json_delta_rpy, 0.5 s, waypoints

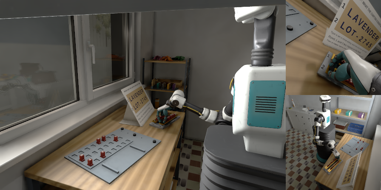R 497 -400 52, 0 0 -100, 98 -20 0, 14, tips 16 30 125, 25 58 126, 7 61 125, -10 41 60, -22 40 55. Base. Camera 134 749 544, 40 -88 -25, -91 -41 2

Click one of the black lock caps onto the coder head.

{"arm": {"position": {"x": 7.0, "y": -3.1, "z": 15.1}, "grip": 0.29, "thumb": {"thumb_x": -0.4, "thumb_y": -5.3, "thumb_z": -0.2}, "index": {"index_x": -1.0, "index_y": 9.3, "index_z": -0.1}, "middle": {"middle_x": 0.0, "middle_y": 7.3, "middle_z": -0.1}, "ring": {"ring_x": 0.0, "ring_y": -0.4, "ring_z": 2.5}, "little": {"little_x": 0.5, "little_y": -1.0, "little_z": 2.6}}, "base": {"forward": -0.1, "left": 0.1, "turn_left": 0.0}}
